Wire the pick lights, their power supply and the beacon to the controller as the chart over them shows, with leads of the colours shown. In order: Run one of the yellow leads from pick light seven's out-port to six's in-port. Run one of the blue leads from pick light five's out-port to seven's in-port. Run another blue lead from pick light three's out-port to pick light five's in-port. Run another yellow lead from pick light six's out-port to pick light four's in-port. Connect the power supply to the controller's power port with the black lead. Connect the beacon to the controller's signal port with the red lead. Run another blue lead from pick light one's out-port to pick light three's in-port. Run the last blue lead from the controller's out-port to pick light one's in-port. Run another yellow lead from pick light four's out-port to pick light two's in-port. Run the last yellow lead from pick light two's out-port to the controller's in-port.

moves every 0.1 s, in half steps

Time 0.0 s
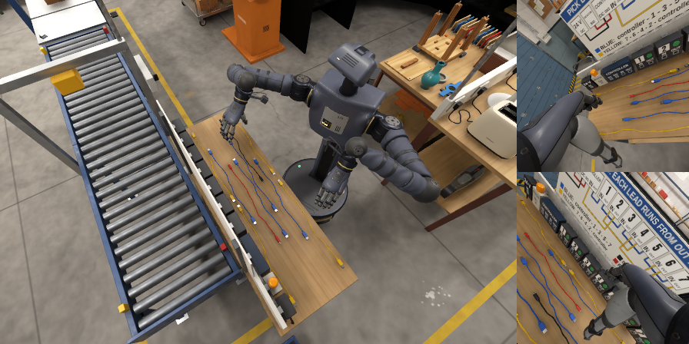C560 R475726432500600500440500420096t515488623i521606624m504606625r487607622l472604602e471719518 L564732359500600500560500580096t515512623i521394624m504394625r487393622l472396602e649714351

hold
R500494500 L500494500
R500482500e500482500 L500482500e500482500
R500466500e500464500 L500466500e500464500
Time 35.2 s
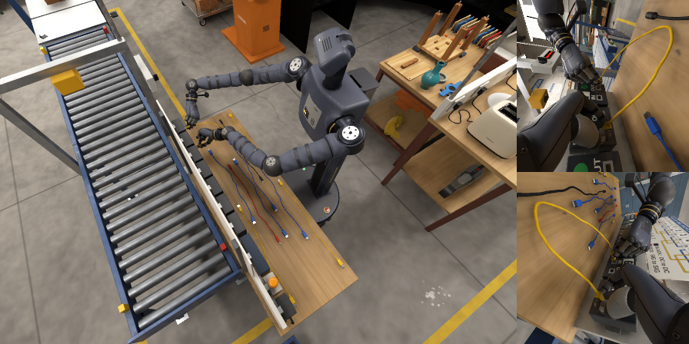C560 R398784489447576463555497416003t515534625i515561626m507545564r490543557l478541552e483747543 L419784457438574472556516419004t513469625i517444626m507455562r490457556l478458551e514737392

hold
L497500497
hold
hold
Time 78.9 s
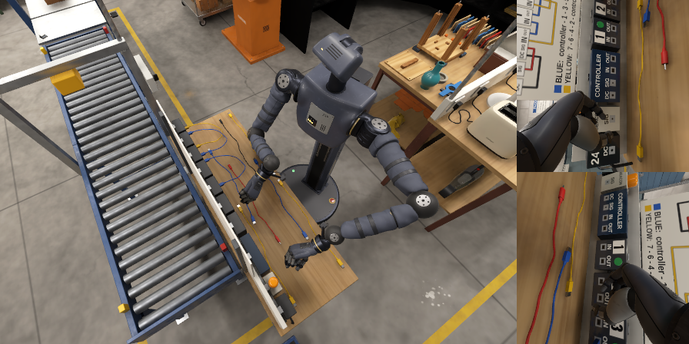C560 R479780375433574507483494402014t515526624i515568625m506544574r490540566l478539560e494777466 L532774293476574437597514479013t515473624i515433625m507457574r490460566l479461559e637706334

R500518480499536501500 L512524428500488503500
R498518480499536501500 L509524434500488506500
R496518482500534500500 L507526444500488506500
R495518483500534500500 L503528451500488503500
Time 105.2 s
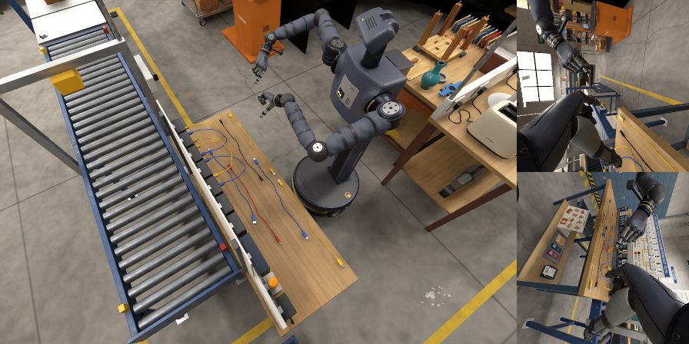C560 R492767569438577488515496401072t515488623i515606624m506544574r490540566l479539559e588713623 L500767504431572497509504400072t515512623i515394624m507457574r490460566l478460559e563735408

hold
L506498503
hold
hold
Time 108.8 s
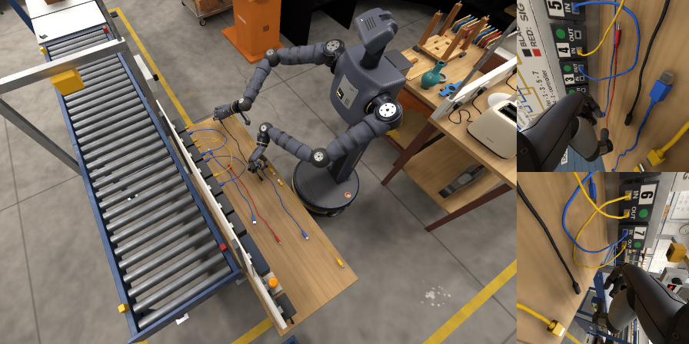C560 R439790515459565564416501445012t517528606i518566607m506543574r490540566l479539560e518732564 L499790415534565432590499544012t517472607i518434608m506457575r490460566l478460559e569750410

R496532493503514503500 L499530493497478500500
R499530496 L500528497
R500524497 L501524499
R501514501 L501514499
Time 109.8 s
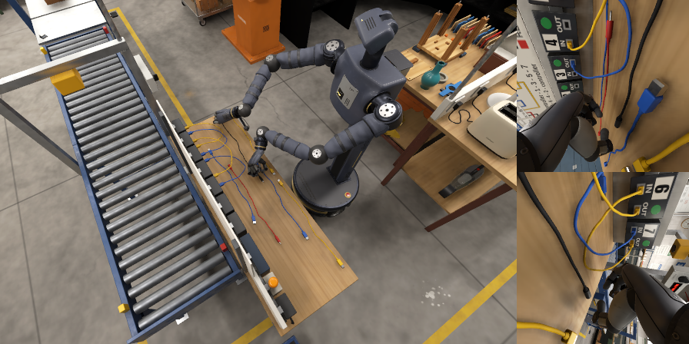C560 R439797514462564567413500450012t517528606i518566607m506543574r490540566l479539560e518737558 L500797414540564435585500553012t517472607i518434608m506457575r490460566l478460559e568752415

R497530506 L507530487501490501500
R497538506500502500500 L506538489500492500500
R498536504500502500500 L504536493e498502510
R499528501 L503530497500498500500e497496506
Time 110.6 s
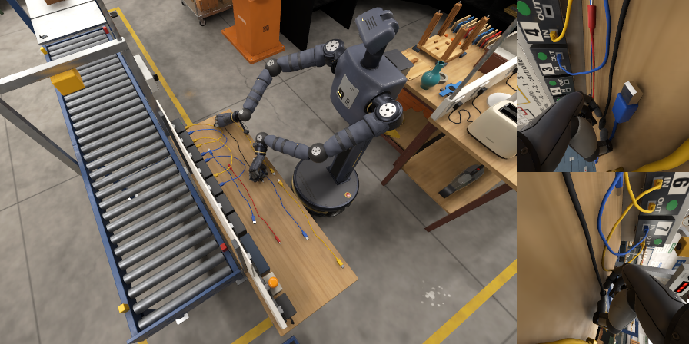C560 R438807515463564567412499452012t517528606i517567607m506543574r490540566l479539560e519741555 L501807412544565437582500557012t516472606i517434607m506457575r490460566l478460559e568753418

Rt501503501i500496501 Lt502496500i501504500
Rt501504501 Lt501495500
Ri501495500 Li500505500
R499506501t501503500i501494499 Li500505500
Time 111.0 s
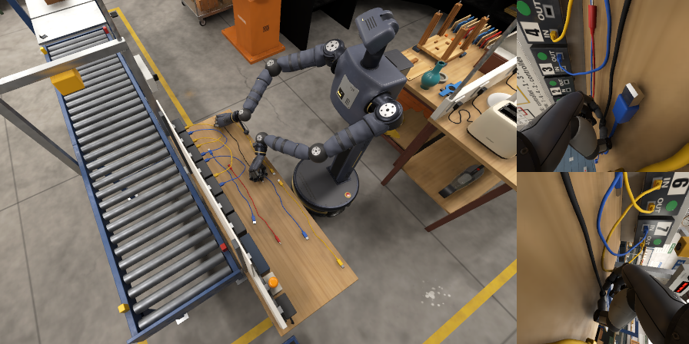C560 R438806515463564567412499452008t517531607i517564608m506543574r490540566l479539560e519741555 L501807412543565437582501557007t516469606i518436608m506457575r490460566l478460559e568753418

hold
Ri501495500 Li501505500
Rt501502500i501495500 Lt501498500i501505500
Ri500495500 Li501505500
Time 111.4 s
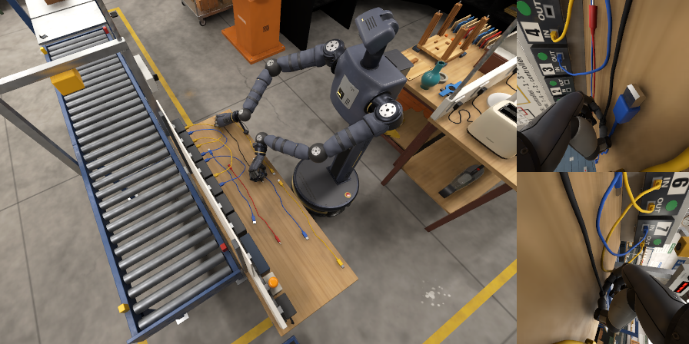C560 R438806515463564567412499452003t517533606i518559608m506543574r490540566l479539560e519741555 L501806411543565437582501557004t517467606i518439608m506457575r490460566l478460559e568753418

Rt500503500i500495500 Lt501497500i501505500
Rt500501499i500497499r500500499 Lt501497500i501505500
Rt501505498i501494497m500500498r500500497l500500498 Lt501501499i500501499
Rt501508496i502491495m500500497 Lt501498498i501504498m500500499r500500498
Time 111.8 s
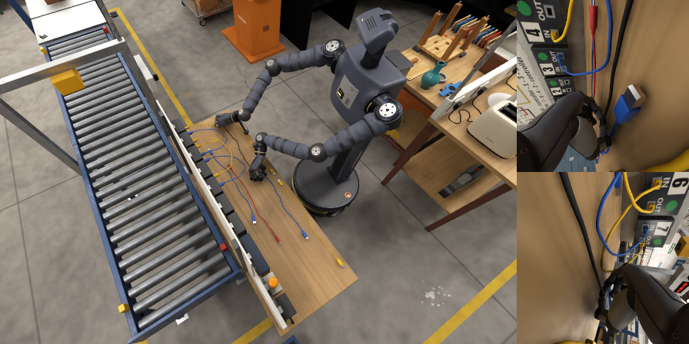C560 R438806515463564567412499452001t517534606i518558608m506543573r490540565l479539559e519741555 L501806411543565437582501557002t517466606i518440608m506457575r490460566l478460559e568752418

Rm500500497r500500497l501500497 Lt501495497i501507497m500500497r500500497l500500498
Rm500500497r500500497 Lt501493497i501508496r500500497l501500497
Rm500500497r500500497l501501497 Lm500500497r500500497
Rm500500497r500500497 Lm500500497r500500497l501499498
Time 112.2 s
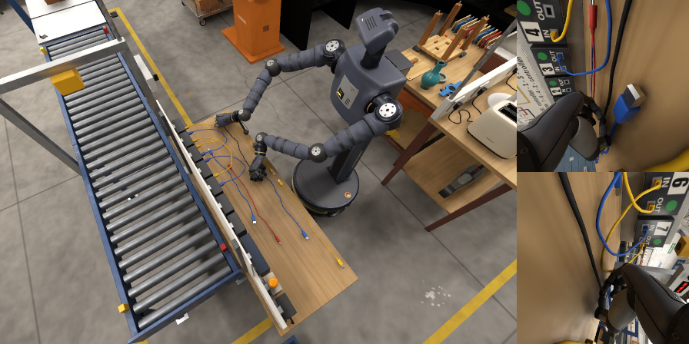C560 R438806515463564567412499452001t517534606i519558608m506543569r490540561l479540555e519741555 L501807411543565437582501557001t517465606i518441607m506457571r490460563l479460556e568753418

R501506501 L504506502m500500497r500500497l500500498
R506496503m500500497r500501497l500500498 L507496504m500500497r500500497l500500498
R511484506 L511482506
R520464509t501506497i501492496m500500497r500501497l500500498 L521464508i501507497m500500497r500499497l500499498
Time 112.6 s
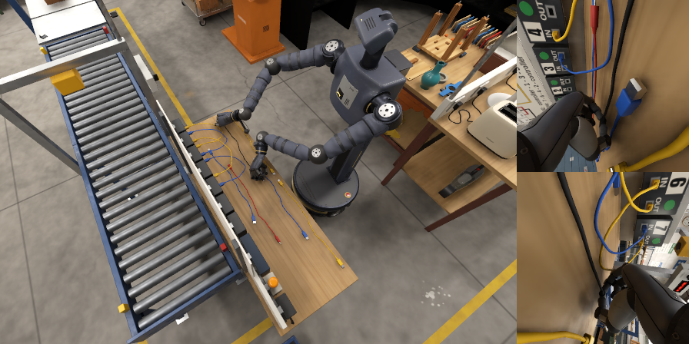C560 R440804516463564567412500452001t517534606i519558608m506543566r490541558l479540553e519741557 L502804412544565437582500557001t518465606i518441607m506457568r490460560l479460554e568753417

R532454511t501504498i501495497m500501497l500501498e499472537 L531454512t500497499i501505499m500500497l500499498
R534458512m500501498r499501499 L531458512t500498499m500500497l500499498
R528466509t500505498i501494497m500501499r499502499l500501499 L527466511t500497498m500499498r500499499
R525472509t500506497 L519470515500500500500i500504498e484452471
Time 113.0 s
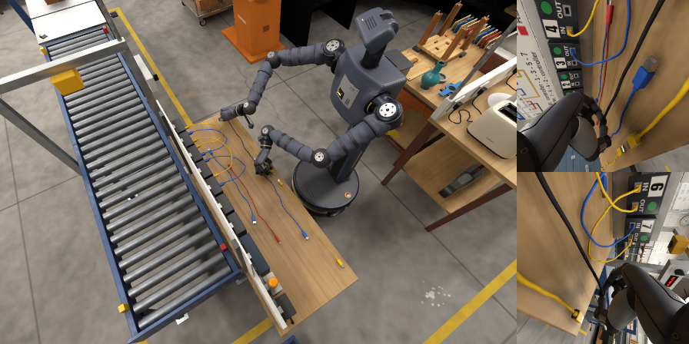C560 R446796518463564567413499452002t518534606i519558608m506544563r490542556l478541551e519736564 L509796415543565437582500557002t517466606i519442608m507456564r490459557l478459552e570752410

R522472509t500504498i500496498 L521472513t500497499i500503498r499498499e468416467
R531464512m500500501r500500501l500500501 L531462512t501496498i501504497e465392469
R550446518 L549446520t501495498i501505497m500499499e465370478
R563434523 L562432524t501494497e471358487
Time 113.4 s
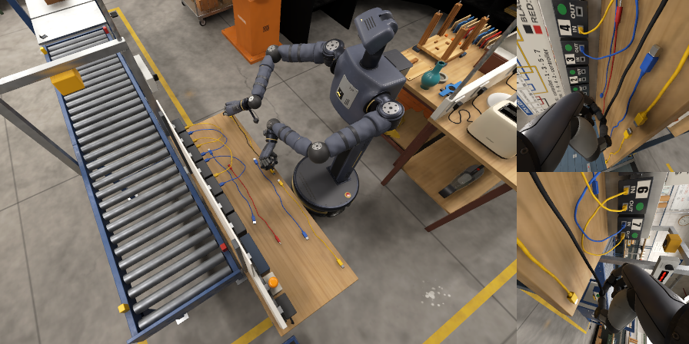C560 R453788520463564567412499452002t518534606i518558608m506544564r490543557l478542552e521732572 L515788418542565437583501556002t518466606i518442608m506455564r490458557l478459552e563730404

R567430524t500505498i501494497 L567430527t500493497i501506497r500499499l500499499e479372501
R566432526m500500499r500500499l501500499 L564432527t500492496i501507496
R563436523t500507497i501493496 L562434527e495402513
R560440520i502492496 L557440525e498402521
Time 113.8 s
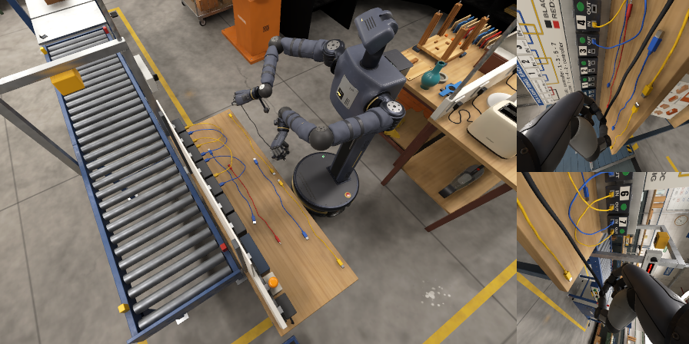C560 R469772526462564567413499451002t518534606i518558608m506544563r490542557l478542551e524726582 L530772425542565437583501556002t518466606i518442608m506455563r490457556l478458551e560705404

R556444518t501508496m500501499r500501499 L553444524e502418520
R552450520 L550450524e505436517
R546454517 L543452522e507444516
R541462514 L538460519e508448514
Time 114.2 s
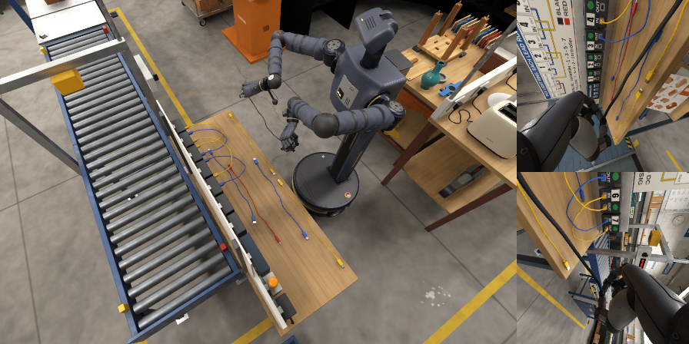C560 R480761530462564567413499451002t518534606i519557608m506545563r490543556l478542551e528721589 L541761429543565437582501557002t518466606i518442608m506455563r490457556l478458551e562690407

R535466511 L534466515e508456514
R525474509t500507497 L525474512t501493497i501507497e505470511
R513488505t500504498i500495497 L513486507t501495498i501504498e503486506
Ri500496498m500499501 Lt501496499r500500501l501501501
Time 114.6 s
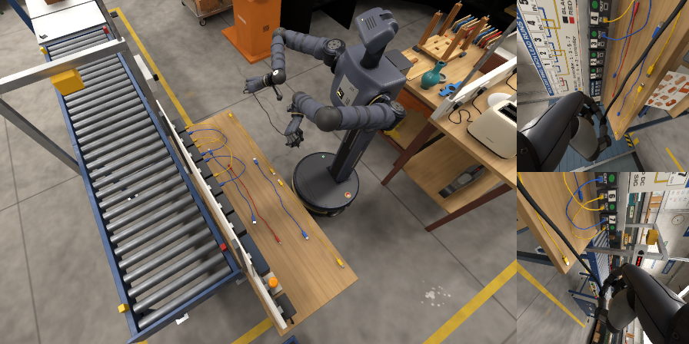C560 R485757532463564567412499452002t518534606i519557608m506545563r490543556l478542551e529719591 L545757432543565437582501557002t518466606i518442608m506455563r490457556l478458551e563683410

R499500499r500499501l500500501 L499502499m500501501
Rm500499502 Lm500501502r500501501
Lt500496498r500501501
hold
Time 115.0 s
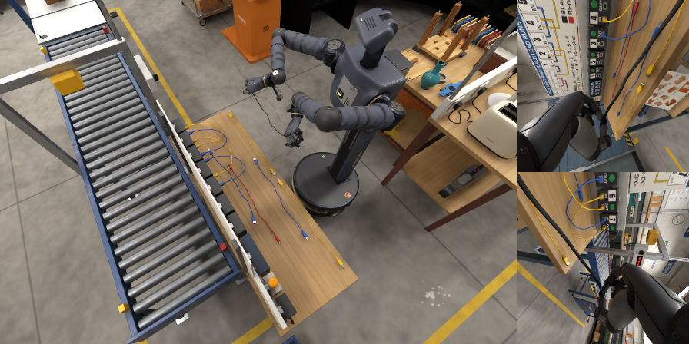C560 R484757532463564567412500452002t518534606i519557608m506544565r490542557l478542552e529719591 L545757431543565437582500557002t518466606i519442608m506456565r490458557l478459552e563683410

B500500504
B500500513
B500500524
L502500496 B500500534
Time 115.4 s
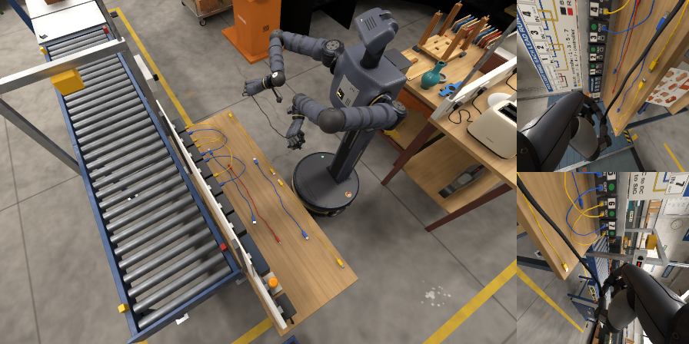C560 R483757525460564565415500448002t518534606i519557608m506544565r490542557l478542552e526719587 L548757427546565439579500561002t518466606i519442608m506456565r490458557l478459552e566683407

R500498494 B500500542
B500500550
L501500499 B500500558
R501500499 B500500565
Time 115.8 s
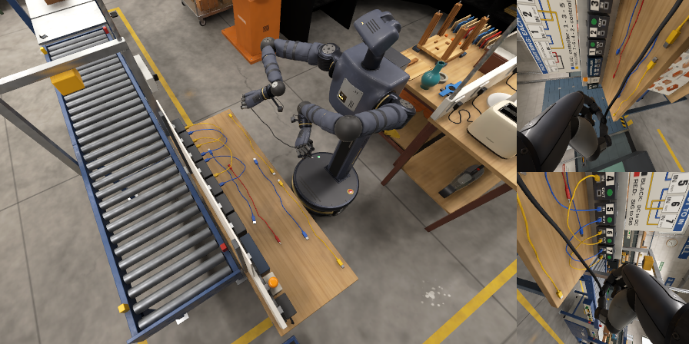C560 R480757500450564558424500435002t518534606i519557608m506544565r490542557l478542552e513719570 L560757415555565448569500573002t518466606i519442608m506456565r490458557l478459552e580683398

B500500570
B500500575
B500500578
L503500500 B500500580
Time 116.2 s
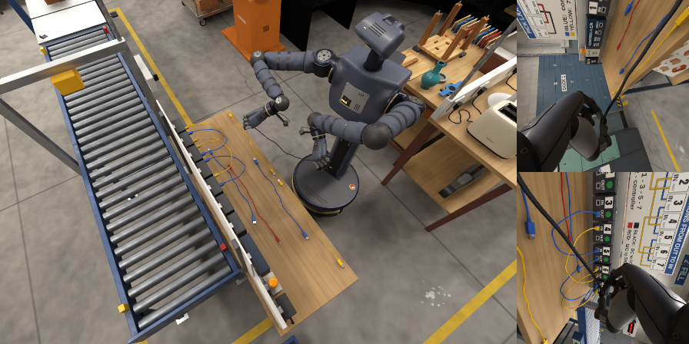C560 R483757465438564545441500419002t518534606i519557608m506544565r490542557l478542552e499719542 L581757400566565462550500586002t518466606i519442608m506456565r490458557l478459552e603683389

B500500580
Rt501503499r500500501 B500500580
B500500578
B500500574
